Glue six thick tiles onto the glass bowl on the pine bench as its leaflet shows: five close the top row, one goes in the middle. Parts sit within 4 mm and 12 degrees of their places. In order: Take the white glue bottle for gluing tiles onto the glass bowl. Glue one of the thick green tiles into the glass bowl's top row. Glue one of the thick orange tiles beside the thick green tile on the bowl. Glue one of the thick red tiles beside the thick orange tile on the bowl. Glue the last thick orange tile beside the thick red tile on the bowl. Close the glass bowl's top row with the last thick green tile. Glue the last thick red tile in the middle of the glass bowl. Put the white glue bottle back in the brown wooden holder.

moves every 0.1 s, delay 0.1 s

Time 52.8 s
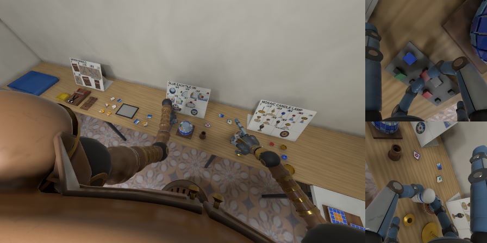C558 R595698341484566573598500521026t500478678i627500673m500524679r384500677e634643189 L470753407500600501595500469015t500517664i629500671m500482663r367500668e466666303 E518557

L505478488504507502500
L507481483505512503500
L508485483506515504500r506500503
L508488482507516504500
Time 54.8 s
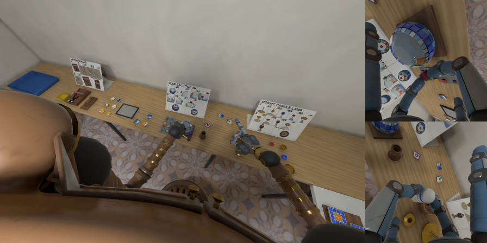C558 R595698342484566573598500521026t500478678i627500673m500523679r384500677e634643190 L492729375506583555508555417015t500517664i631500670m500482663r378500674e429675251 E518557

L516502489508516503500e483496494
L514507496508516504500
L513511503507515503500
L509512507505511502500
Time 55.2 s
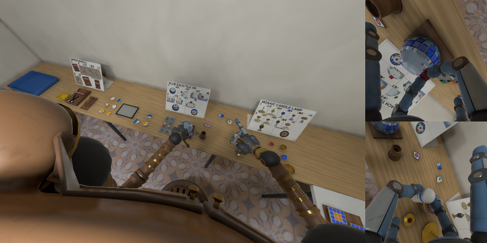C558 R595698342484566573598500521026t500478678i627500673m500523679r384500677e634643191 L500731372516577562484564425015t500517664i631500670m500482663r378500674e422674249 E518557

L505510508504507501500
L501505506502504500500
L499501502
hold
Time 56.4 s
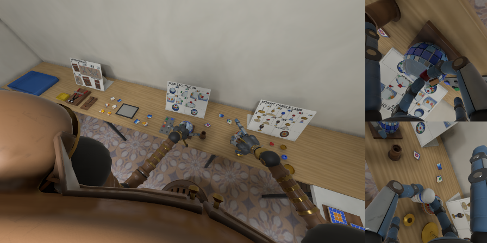C558 R595698342484566573598500521026t500478678i627500673m499523679r384500677e634643191 L504737378524575562474566430015t500517663i631500670m500482662r378500674e423674252 E518557

Lt500501500m500499500
Li501500499m500498500
Lt500502501
hold
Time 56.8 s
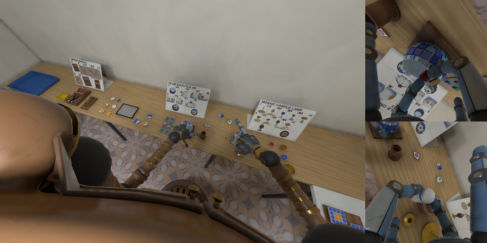C558 R595698342484566573598500521026t500478678i627500673m499523679r384500677e634643191 L504737378524575562474566430016t500517662i631500670m500481662r378500674e424675252 E518557

hold
Lm500501501
Lt500502502m500501500
Lt500503502m500501500
hold
Lt500503503
Rm501486493
Lt500503503
hold
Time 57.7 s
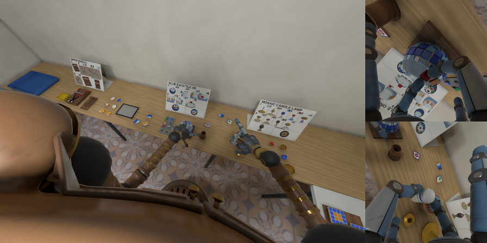C558 R595698342484566573598500521026t500478678i627500673m499523679r384500677e634643191 L504737378524575562474566430017t500518663i631500670m500481663r378500674e424675252 E518557

Lt500504503
hold
Lt500507503m500498500
L498500499t500512503i506500496m500494500r490500494
L497499497t500512502i511500492r485500491
L497498496t500509501i511500491r481500488
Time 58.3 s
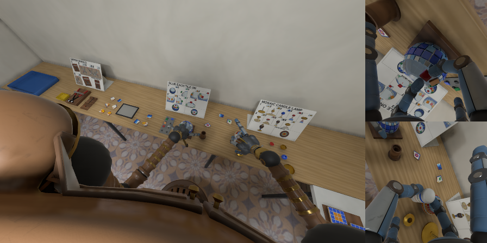C558 R595698342484566573598500521026t500478678i627500673m500523679r384500677e634643191 L504737378524575562474566430020t500520663i631500669m500480663r378500674e424674252 E518557

L497495494t500500499r487500490
L496490490t500495498i505500496r491500493
L494488488500499500500
L491487492497495499500r497500497
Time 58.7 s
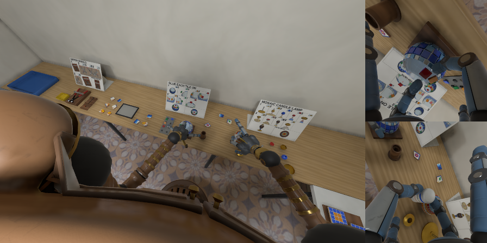C558 R595698342484566573598500521026t500478678i627500673m500523679r384500677e634643190 L503735375524575562474566430033t500528664i640500663m500475663r358500661e421674250 E518557

L487489499494489497500i505500496r499500499
L484492506492486496500t500499500r499500499
L482496511492485497500r496500496
L481498513492484497500
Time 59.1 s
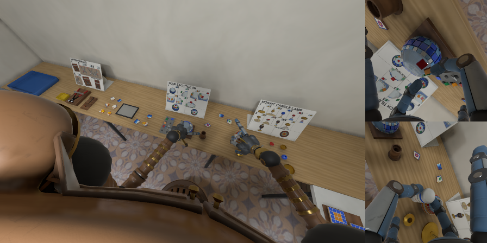C558 R595698342484566573598500521026t500478678i627500673m500523679r384500677e634643191 L498730374519579559487561422030t500525663i645500659m500475663r357500660e422674249 E518557

L481500512491484497500
L482501513491485497500r496500496
R495499500 L482501513492485497500
R479499509 L481502513492484497500
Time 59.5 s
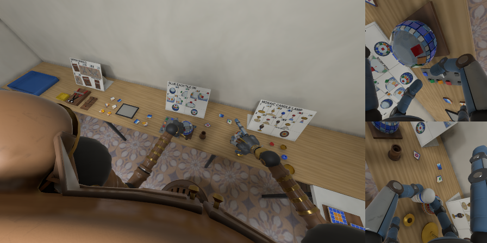C558 R595698342484566573598500521026t500478678i627500673m500523679r384500677e634643190 L489731380510585552509551414030t500525663i646500658m500475663r357500660e430676253 E518557

R462499518e478528524 L482502514492484497500
R452499523e473532531 L483503515492485497500
R451499524e470531532 L481504514491485497500
R452500524e467529533 L482503513491484496500
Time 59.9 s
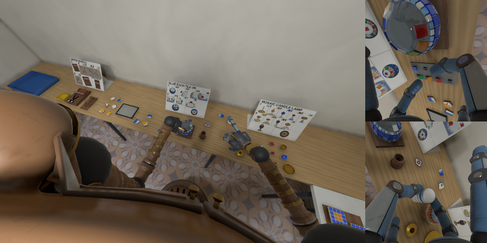C558 R584698347484566573598500521026t500478678i627500673m500523679r384500677e626653199 L482732385504590544530541414030t500525663i646500658m500475663r357500660e439677260 E518557

R453500523e465527533 L482503514492484497500
R453499523e462525532 L483504513492485497500
R453499523e459523532 L483504513492485497500
R453500524e455521531 L483505514492484497500
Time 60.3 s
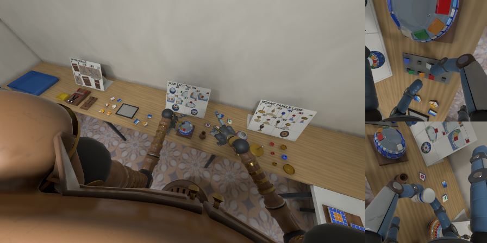C558 R561699359484567573598500521026t500478678i627500673m500523679r384500677e611665212 L474734391500595531554526420030t500525663i646500658m500475663r357500660e448677269 E518557

R453500524e451520529 L482505514491484497500
R453501523e447517527 L483505514491485497500
R454501523500501500500e442514525 L484506514492485497500
R454501523e436511522 L483506513492484497500
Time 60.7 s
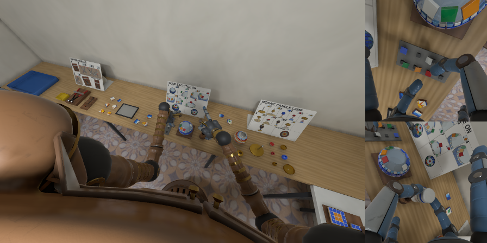C558 R541699370484567573598500521026t500478678i627500673m500523679r384500677e591673224 L467737397499599517573512433030t500525663i646500658m500475663r357500660e456675281 E518557

R454502523e430508519 L483506513492485497500
R454503523 L484507513492485497500
R455503522 L485508512493485497500
R462505519e449495517 L487510511495489498500
